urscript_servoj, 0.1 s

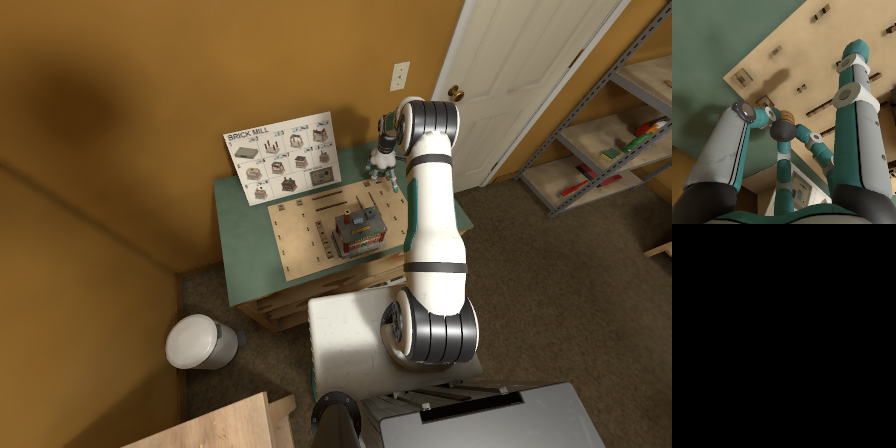R joints 11 62 71 0 47 -111, 706 -122 87, 0 0 -100, -18 98 0, 24, tips 0 -20 146, 96 -31 143, 11 16 146, -12 16 146, -97 -31 142. Torso joints 830. Base. Camera 11 175 920, 50 -8 -86, -16 -99 0
servoj([0.1888, 1.0862, 1.2330, 0.0029, 0.8160, -1.9385])
rq_move(217)
set_thumb([0.000, -0.020, 0.146])
set_index([0.096, -0.031, 0.143])
set_middle([0.011, 0.016, 0.146])
set_ring([-0.012, 0.016, 0.146])
set_little([-0.097, -0.031, 0.142])
set_torso([0.830])
set_base([0.000, 0.000, 0.0000])

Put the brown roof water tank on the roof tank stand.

servoj([0.1740, 0.9439, 1.4380, 0.0031, 0.7585, -1.9247])
rq_move(240)
set_thumb([0.000, -0.011, 0.141])
set_index([0.100, -0.032, 0.140])
set_middle([0.006, 0.009, 0.141])
set_ring([-0.006, 0.008, 0.141])
set_little([-0.094, -0.030, 0.144])
